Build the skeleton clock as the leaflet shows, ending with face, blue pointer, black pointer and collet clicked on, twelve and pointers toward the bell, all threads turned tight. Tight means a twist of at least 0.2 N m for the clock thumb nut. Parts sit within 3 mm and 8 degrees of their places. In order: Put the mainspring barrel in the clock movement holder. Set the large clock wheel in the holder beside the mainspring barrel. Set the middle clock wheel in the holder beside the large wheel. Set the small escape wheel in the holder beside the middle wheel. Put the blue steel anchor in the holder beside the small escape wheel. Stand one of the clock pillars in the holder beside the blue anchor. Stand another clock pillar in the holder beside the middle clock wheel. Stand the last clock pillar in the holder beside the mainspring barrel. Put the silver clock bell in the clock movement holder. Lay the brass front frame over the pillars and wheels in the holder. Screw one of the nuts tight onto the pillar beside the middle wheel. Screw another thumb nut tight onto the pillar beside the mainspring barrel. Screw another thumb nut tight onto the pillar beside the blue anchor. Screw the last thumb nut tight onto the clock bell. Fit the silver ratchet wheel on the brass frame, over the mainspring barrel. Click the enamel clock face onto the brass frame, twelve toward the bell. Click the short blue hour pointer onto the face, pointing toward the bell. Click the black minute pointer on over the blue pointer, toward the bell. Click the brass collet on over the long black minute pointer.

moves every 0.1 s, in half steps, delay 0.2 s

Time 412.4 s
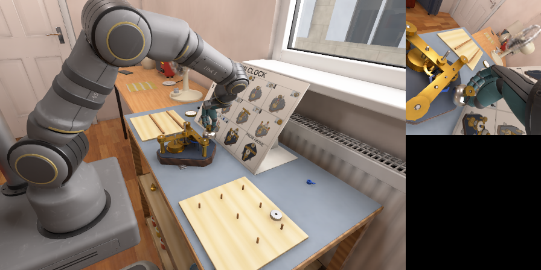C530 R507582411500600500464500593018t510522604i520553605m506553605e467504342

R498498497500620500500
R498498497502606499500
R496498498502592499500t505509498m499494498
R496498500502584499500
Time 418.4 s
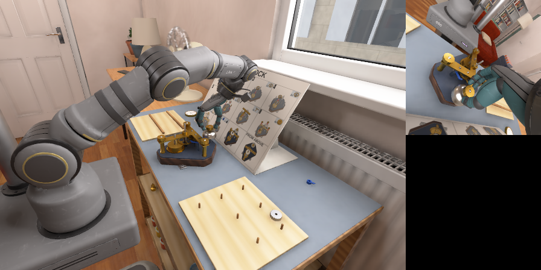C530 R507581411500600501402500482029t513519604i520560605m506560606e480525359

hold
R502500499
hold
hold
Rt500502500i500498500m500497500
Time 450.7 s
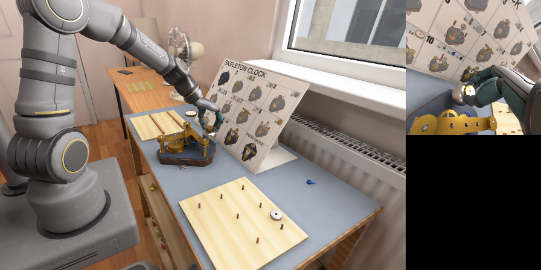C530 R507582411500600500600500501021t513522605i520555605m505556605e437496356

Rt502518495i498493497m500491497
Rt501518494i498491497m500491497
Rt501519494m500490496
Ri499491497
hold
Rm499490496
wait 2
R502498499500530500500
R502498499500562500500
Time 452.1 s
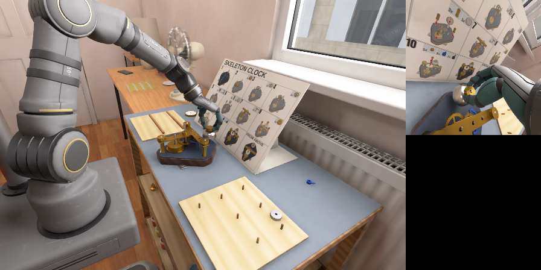C530 R507582411500600500595500468017t509525604i520552605m505556605e437498362

R500498496500516500500t510526489i497489496m499484493
hold
Rt511525489m500485493
hold
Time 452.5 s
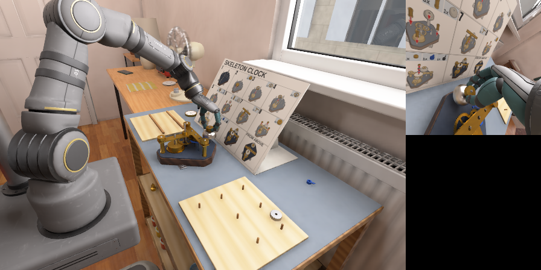C530 R507582412500600500585500447015t507526603i521552605m504555605e438501368

R501498494500516500500
R501498494500544500500
R501498494500554500500t512525489i497488495
R501498494500542500500
hold
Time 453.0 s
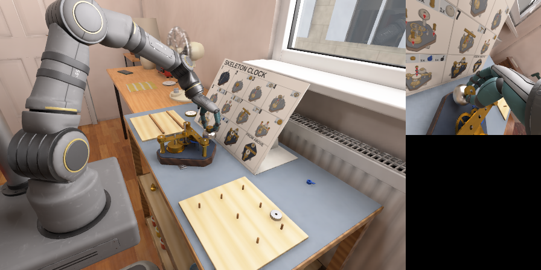C530 R507582411500600500580500440015t507526603i521552605m504555605e438503370

Rt513525489
hold
Rt514526489m500485493
R500498496498506501500
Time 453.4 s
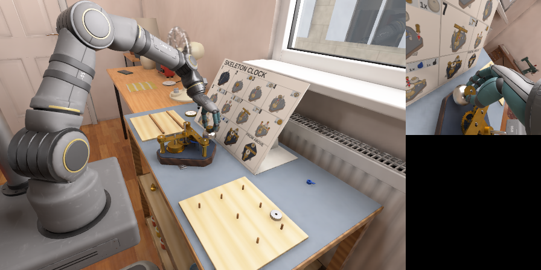C530 R507582411501600500568500427015t507526603i522552604m504555605e440505373

R501498494500530500500
R501498494500554500500t515526488
R501498494500550500500
R501498494501532502500
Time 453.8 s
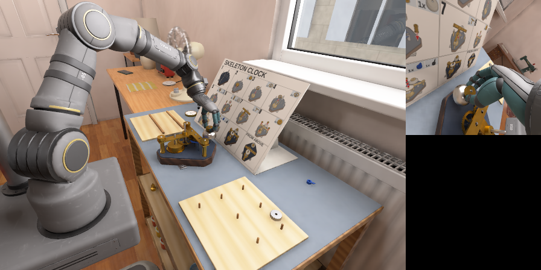C530 R507582411500600500565500424015t508526603i522552604m504555605e440506374

hold
hold
R499498494
Rt516527488i495488496m500484493
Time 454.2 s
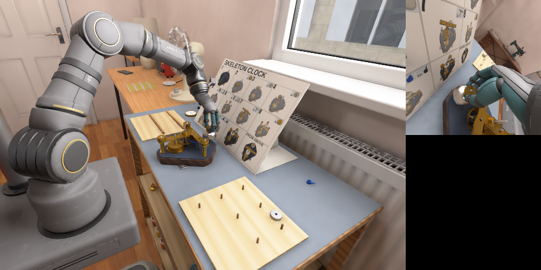C530 R507582412500600500548500412015t509526604i522552604m504556605e442510378

R499498494500518500500
R499498494500546500500
R499498494498556501500
R503500498500542500500t514528487i498485494m500487494
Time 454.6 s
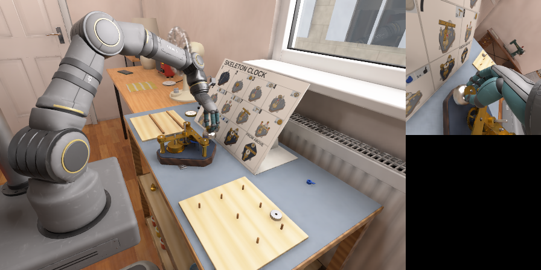C530 R507582411500600500546500411016t510525604i521553605m504555605e443510378

hold
Ri497483493m501490495
hold
hold
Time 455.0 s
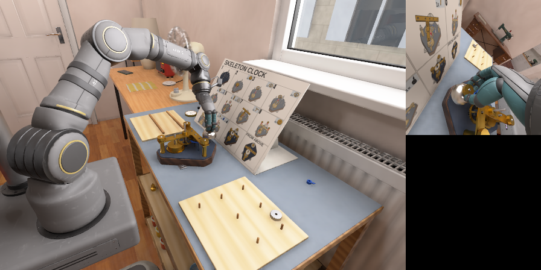C530 R506582411500600500524500403015t511525604i520555605m504551604e446514381

R509496499t508514495i499490497m500495498
Rt499500500i502499500m499500500
Rt499499500i502500500m499502500
Rt500498500i501501500m499502500
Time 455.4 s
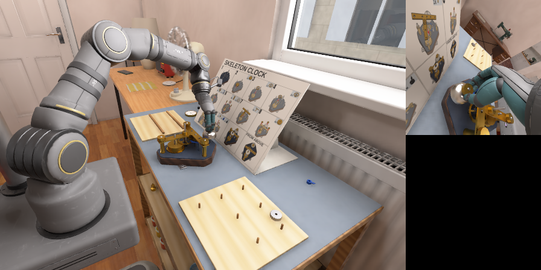C530 R506582411500600500522500403015t512526604i518556605m505550604e446514381

Rt501498500i501502500m500503500
Rt502498500i501502500m500503500
R506496499t502494500i500505500m501507500
R504494500t503494500i500503500m501508501
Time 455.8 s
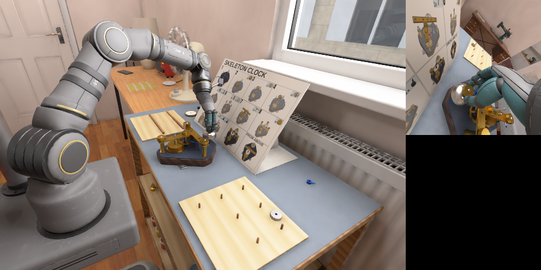C530 R506582411500600500522500402021t510522604i520558605m504553604e446515381

R503480498t502496500i500501500m501507501
R502466499500498500500t501500501i500499500m501502501
R496462500500488500500t500501500
R488466503500476500500t500501500
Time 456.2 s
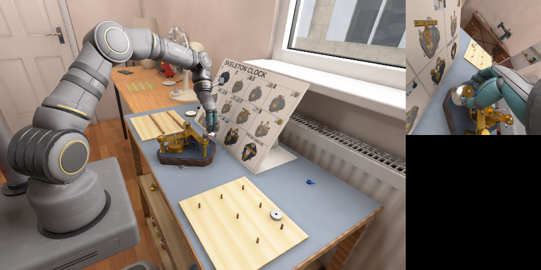C530 R507581411500600500522500402032t512517604i520562606m505561605e446514381

R483474506500464500500m500499500
R480480505500456500500
R478486506500452500500
R478490506500452500500
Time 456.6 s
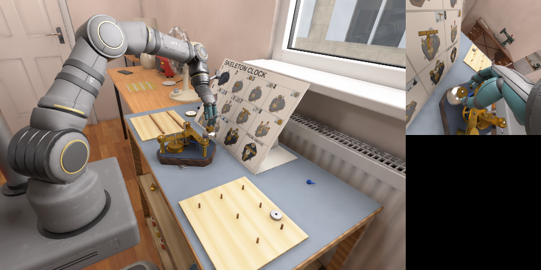C530 R505575412500600500532500405031t513518604i520561605m505561605e443511378

R476494508500452500500
R477496509500452500500
R477496509500450500500
R479496508500450500500
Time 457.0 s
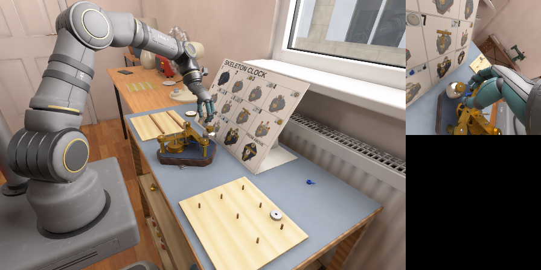C530 R502573413500600500557500418030t513518604i520561605m505561605e439505373

R478498506500450500500
R478498506500452500500
R476500508500452500500
R476500508500452500500
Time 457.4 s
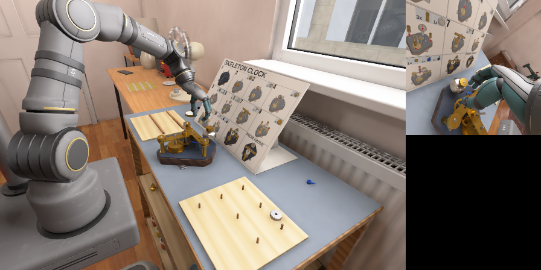C530 R498573414500600500578500437030t513518604i520561605m505561605e435500367

R476500508500450500500
R478500506500450500500
R479502508500450500500
R479504508500452500500
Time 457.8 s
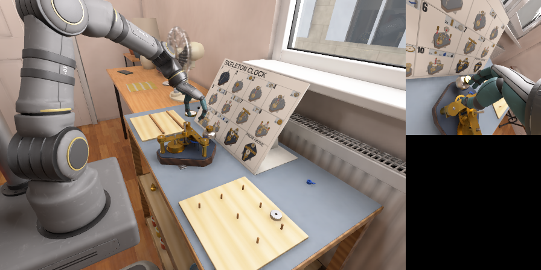C530 R494573416501600500592500461030t513518604i520561605m505561605e433497360

R478504506498452501500
R478506506501452502500
R479508508501456502500
R483512506501462502500
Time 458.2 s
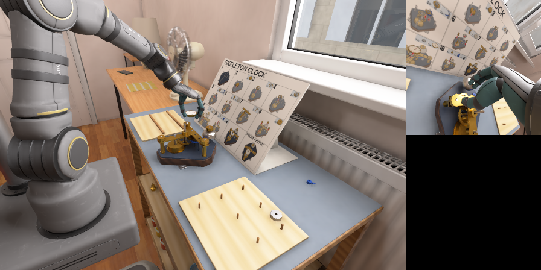C530 R490574417501600500599499488030t513518604i520561605m505561605e432494353

R489522505500472500500
R494532501500482500500
R497534499
R500530500
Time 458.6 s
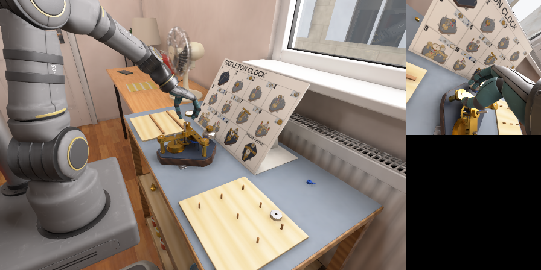C530 R487576418500600500599500511030t513518604i520561605m505561605e432493349

R502522499
R502514499
R502508499
R502504499
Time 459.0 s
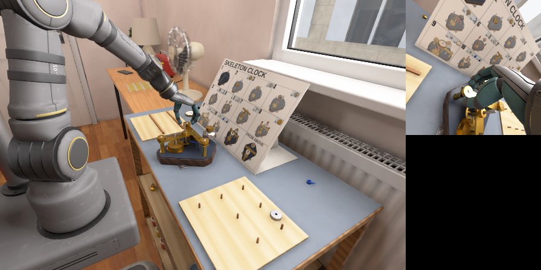C530 R486581419500600500599500515030t513518604i520561605m505561605e432494351

hold
hold
hold
Rt500504500i500494500m500495500
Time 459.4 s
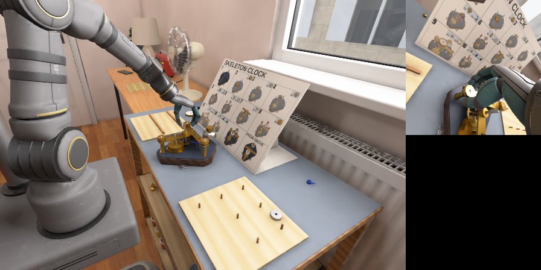C530 R486582419500600500599500515030t513518604i520561605m505561605e432494352

R500500500
Rt500504500i500494500m500495500
Rt500504500i500499500m500499500
hold
Rt500504500
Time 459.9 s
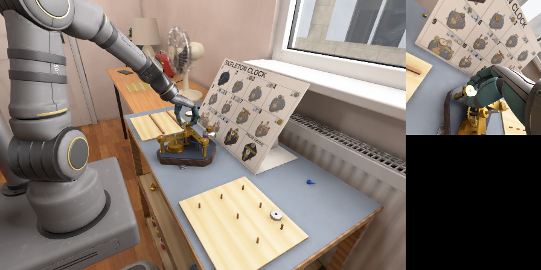C530 R487582419500600500599500515022t513522604i521556606m505557606e432494352

Rt500504500
Rt501508498i499492498m500494498
Rt502518493i498487496m500488495
R503500501t503527488i497483494m499484493
hold
Rm499485494
R502498499
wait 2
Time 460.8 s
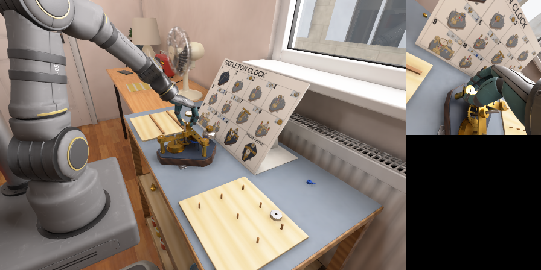C530 R486582419500600500599500515016t513526604i520554605m504555605e432494352

hold
hold
R503498501
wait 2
R503498501500530500500
R503498501500564500500
R503498498500588500500
R503498498500592500500e490528572
R502498496500568500500
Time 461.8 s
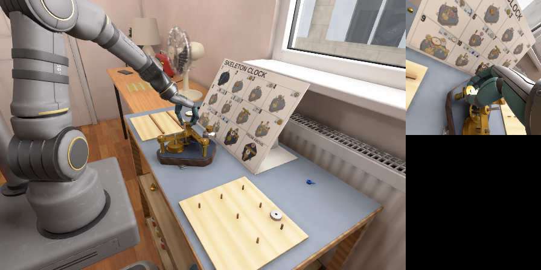C530 R487582419500600500600500495016t510525604i520553605m504555605e432495355

R500498496500540500500t510527488
R501498497
Rt513527488
hold
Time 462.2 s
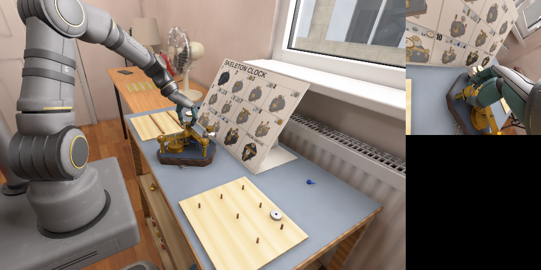C530 R487582419500600500592500460015t505526603i520552605m505555605e431498364

Rt514527488
Rt508514496i499493498m500493497
Rt499500500i500499500m500499500
Rt500499500i500501500m500501500
Rt500499500i499502500m500501500
Rt501499500i499502500m500502500
Rt501498500i500503500m500503500
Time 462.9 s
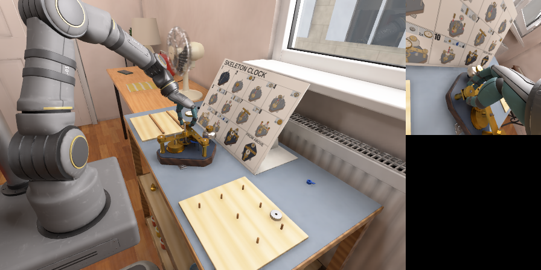C530 R487582419500600500591500459019t504524603i521554605m505556605e431499365

Rt504494501i500505500m500505500
Rt506495501i500505500m500503500
Rt506496501i500503500m500501500
Rt504499500
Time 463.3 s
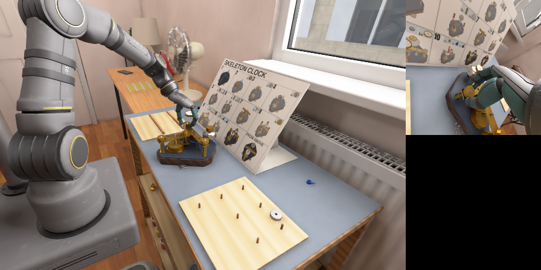C530 R487582419500600500591500459026t507521604i521558605m505560605e431499365

hold
R502498499t501500500
Rt501500500
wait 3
R502490499
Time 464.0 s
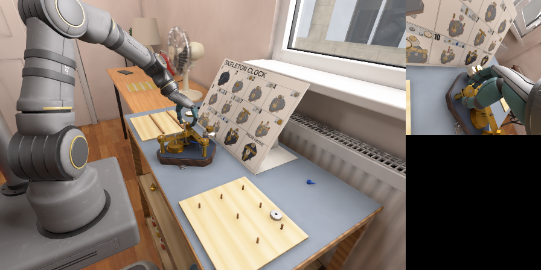C530 R487582419500600500591500459029t512518604i520560605m505560605e431499365

R501472497
R501452497
R501436497
R502434499
R502444499
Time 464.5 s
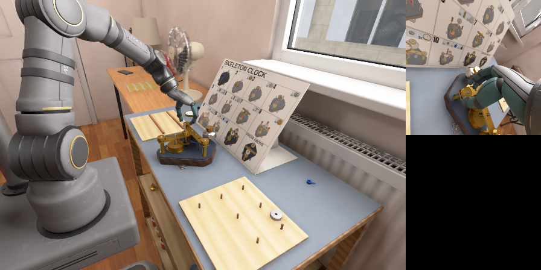C530 R487578419500600500591500459029t512518604i520560605m505560605e431498363

R502460499
hold
R502490499
hold
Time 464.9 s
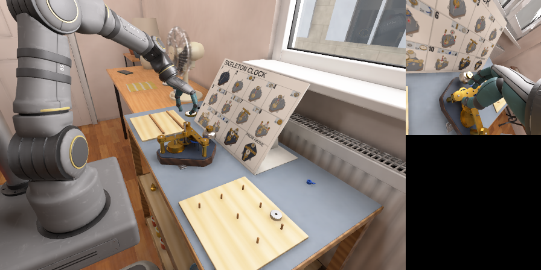C530 R487569419500600500591500459029t512518604i520560605m505560605e431496359

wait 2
Rt500497501i499504501m500497498
Rt500488502i497514502m499486489
Rt500478501i495523501m499478474
Rt501475498i495524497m500480466
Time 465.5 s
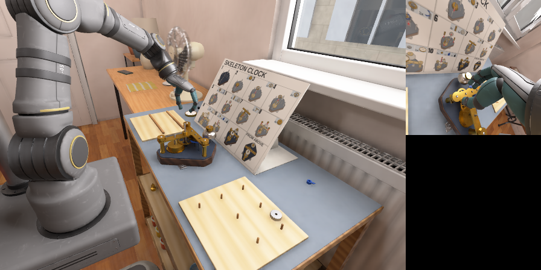C530 R487568419500600500591500459030t512518604i520561605m505560605e431496359

Rt501482497i495516497m501490472
Rm501499484
Rm501500492
Rm500500495
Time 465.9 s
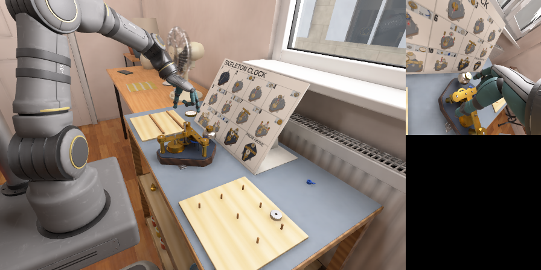C530 R487568419500600500591500459055t513494604i515586605m505537571e431496359

Rm500499497
hold
hold
R503500498498500501500
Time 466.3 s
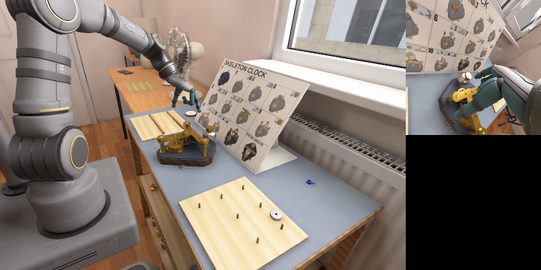C530 R487568419500600500591500459060t513490603i513589604m505537562e431496359

R507500493498498504500
R515498486495496510500
R523498476492496517500
R533496466489492523500
R539496457487490529500
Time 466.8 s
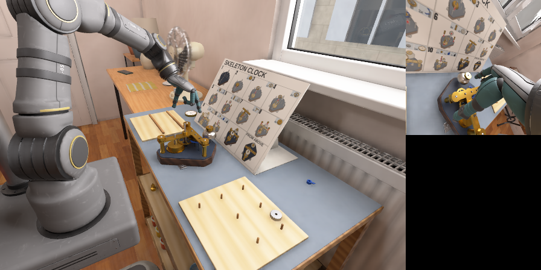C530 R487568418498600499591501459060t513490603i513589604m505537562e432496359

R546494448487486536500e532500492
R550490441489482542500e539500487
R555486433493476546500
R558480426500470549500
